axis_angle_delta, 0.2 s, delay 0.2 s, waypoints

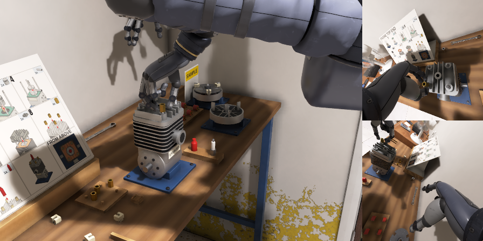R 601 -326 1092, 0 0 -100, 48 88 0, 96, tips 15 -12 123, 24 104 125, 7 106 125, -10 40 66, -21 39 59. L 445 13 1021, 0 -1 -100, -95 -31 1, 19, tips 15 -30 124, 24 -64 126, 7 -64 126, -10 -41 66, -22 -39 60. Base. Camera 175 841 1380, 24 -88 -42, -97 -25 -1

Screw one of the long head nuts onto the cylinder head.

right position: 0.0 0.1 0.0; rotation: -0.81 -0.56 0.14 0.2; thumb: 0.0 0.0 0.0; index: 0.0 0.2 -0.2; middle: 0.0 0.0 0.0; ring: 0.0 0.0 -0.1; little: 0.0 0.0 0.0
left position: -0.1 -0.1 -0.1; rotation: 0.01 0.01 1.00 39.2; gripper: 1.9; thumb: 0.0 0.0 0.0; index: 0.0 -0.1 0.0; middle: 0.0 0.0 0.0; ring: 0.0 0.0 0.0; little: 0.0 0.0 0.0
base: -0.1 0.0 0.0
